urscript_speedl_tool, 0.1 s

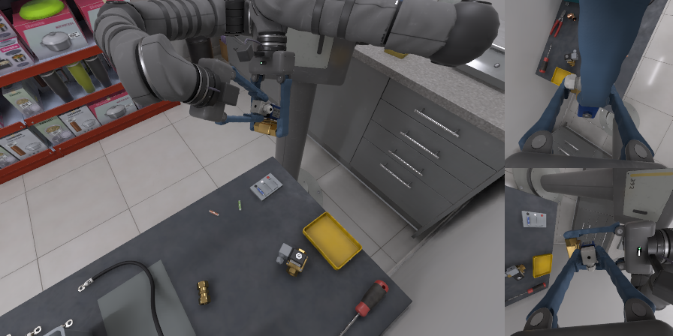R -3 370 426, 57 68 46, 25 -68 69, 27. L 22 428 423, -4 84 -54, -71 35 61, 69. Camera 725, -3 81 58, 100 4 0

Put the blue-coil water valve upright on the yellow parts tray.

speedl(in_tool([-0.001, -0.010, 0.013, 0.00, 0.00, 0.00]), a=5) # right
rq_move(255) # right
speedl(in_tool([0.000, 0.000, 0.000, 0.00, 0.00, 0.00]), a=5) # left
rq_move(134) # left
